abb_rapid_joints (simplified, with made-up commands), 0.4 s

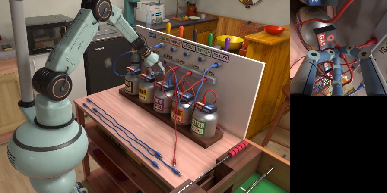R joints -13 33 94 -59 31 91, 652 47 267, 54 -31 -78, 68 -38 62, 5, tips 0 -6 142, 12 5 145, -13 2 145. Torso joints 311. Base. Camera -305 -945 844, 57 67 -47, 78 -63 3
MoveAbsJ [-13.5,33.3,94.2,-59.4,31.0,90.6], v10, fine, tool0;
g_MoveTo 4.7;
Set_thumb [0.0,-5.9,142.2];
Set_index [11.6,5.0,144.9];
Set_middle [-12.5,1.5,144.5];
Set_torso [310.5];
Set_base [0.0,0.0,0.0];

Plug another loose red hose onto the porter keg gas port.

MoveAbsJ [-13.5,34.3,94.0,-60.9,30.6,92.1], v20, fine, tool0;
g_MoveTo 0.0;
Set_thumb [0.0,-6.9,142.2];
Set_index [3.6,2.0,140.8];
Set_middle [-3.5,2.5,140.5];
Set_base [0.2,0.0,0.0];
